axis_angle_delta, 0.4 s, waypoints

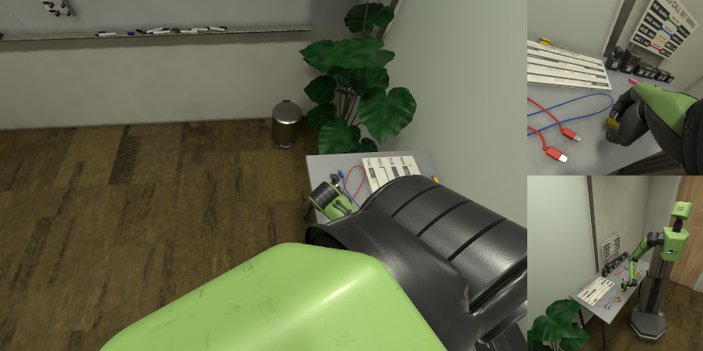R 158 -377 89, 3 -12 -99, -86 -52 4, 24, tips 15 27 124, 24 66 125, 6 66 125, -10 40 66. Base. Head -28 62. Camera 107 -30 840, 42 -22 -88, -47 -88 0

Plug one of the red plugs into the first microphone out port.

position: 8.2 -0.9 -4.7; rotation: 0.44 0.71 -0.56 12.5; gripper: 2.3; thumb: 0.0 0.0 0.0; index: 0.0 0.0 0.0; middle: 0.0 0.0 0.0; ring: 0.0 0.0 0.0
base: 0.0 0.0 0.0
